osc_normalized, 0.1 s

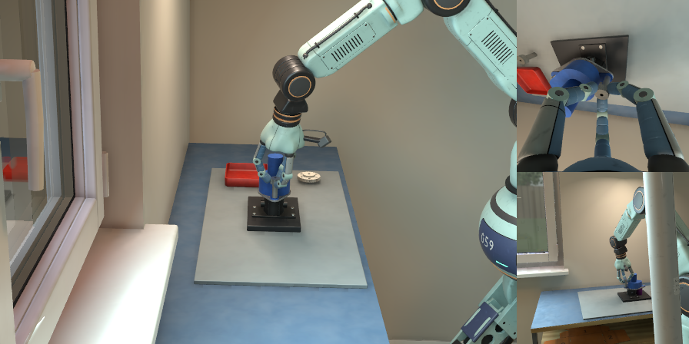R 517 -180 124, 3 -26 -97, 82 56 -13, 16, tips 0 -17 146, 13 8 146, -14 7 146. Base. Camera 1174 1484 781, -33 -88 -34, -94 34 3

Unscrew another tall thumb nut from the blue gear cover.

[0.000, 0.000, 0.000, 0.001, -0.001, 0.014, 0.96, 0.000, -0.028, 0.012, 0.034, 0.017, 0.016, -0.041, 0.022, 0.019, 0.000, 0.000, 0.000]
